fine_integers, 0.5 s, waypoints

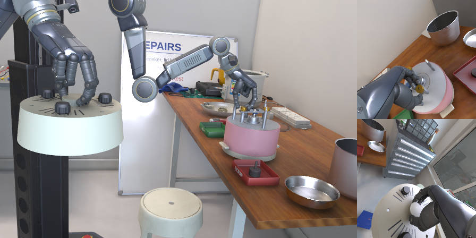R 408 -268 306, 0 0 -100, 99 15 0, 32, tips 15 24 124, 24 69 125, 6 71 125, -10 43 56, -22 42 51. L 452 452 187, -1 0 -100, -73 -68 0, 21, tips 13 -29 124, 24 -67 125, 5 -62 123, -10 -43 56, -22 -41 51. Base. Camera 927 -674 460, -53 80 -28, 81 58 9
40819,-26837,30584,-20522,-23759,13,3155,1471,2377,12394,2398,6945,12504,615,7120,12515,-998,4298,5573,-2177,4158,5085,45229,45193,18661,28752,-12579,-64,2111,1347,-2862,12389,2449,-6719,12501,533,-6227,12310,-966,-4308,5576,-2159,-4132,5099,0,0,0

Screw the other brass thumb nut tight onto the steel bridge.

40830,-26794,30636,-20525,-23763,20,1662,1688,5074,11495,2191,5662,12129,605,5781,12078,-1038,4257,5573,-2108,4070,5159,45574,45141,18638,29229,-11347,-13,686,1588,-4169,12091,2342,-6130,12415,556,-5989,12366,-953,-4075,6221,-2122,-3931,5613,1,5,2
